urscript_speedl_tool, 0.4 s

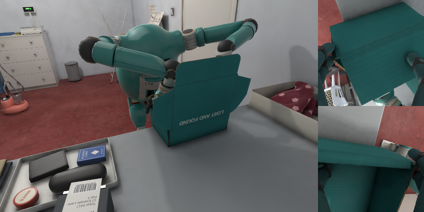R -21 420 696, -25 96 15, -59 -27 76, 116, tips 0 -67 146, 12 66 147, -12 66 147. L 207 356 775, -38 78 -49, 24 -43 -87, 117, tips 0 68 145, 12 -65 147, -12 -67 146. Base. Camera 1238, -2 46 89, 100 4 0

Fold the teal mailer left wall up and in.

speedl(in_tool([0.000, 0.000, 0.000, 0.00, 0.00, 0.00]), a=5) # right
rq_move(7) # right
set_thumb([0.000, 0.000, 0.000]) # right
set_index([0.000, 0.000, 0.000]) # right
set_middle([0.000, 0.000, 0.000]) # right
speedl(in_tool([-0.007, 0.013, 0.040, 0.56, 0.47, 0.09]), a=5) # left
rq_move(20) # left
set_thumb([0.000, 0.001, 0.002]) # left
set_index([0.000, 0.000, 0.000]) # left
set_middle([0.000, 0.000, 0.000]) # left
set_base([0.000, 0.000, 0.000])
